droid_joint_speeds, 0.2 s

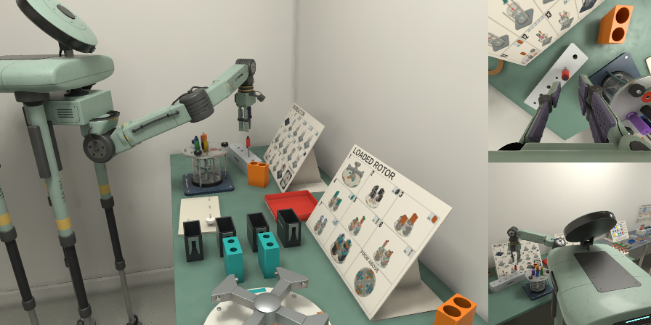R joints -1 111 -84 72 -71 102 95, 675 369 207, -1 -1 -100, -33 -94 1, 31. Torso joints 618. Base. Camera 909 -1120 624, -15 92 -36, 99 15 -3

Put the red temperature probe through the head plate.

[-0.13, -0.02, -0.06, -0.18, -0.04, 0.01, -0.09, 0.74, 0.000, 0.000, 0.000, 0.00]
